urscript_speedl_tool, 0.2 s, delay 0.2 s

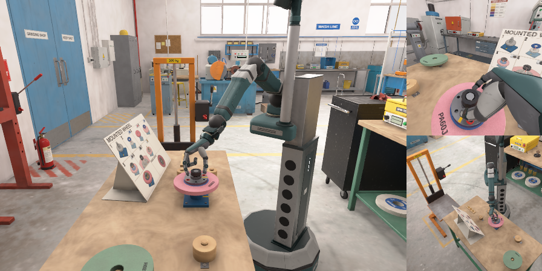R -30 448 920, 9 79 -60, -99 0 -15, 34, tips 16 13 124, 17 80 125, 7 43 67. Base. Camera 572, 0 31 95, 100 0 0

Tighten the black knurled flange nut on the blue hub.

speedl(in_tool([0.003, 0.000, -0.001, 0.08, -0.23, -0.14]), a=5)
rq_move(172)
set_thumb([0.000, 0.000, 0.000])
set_index([0.000, 0.000, 0.000])
set_middle([0.000, 0.000, 0.009])
set_base([0.000, 0.000, 0.00])
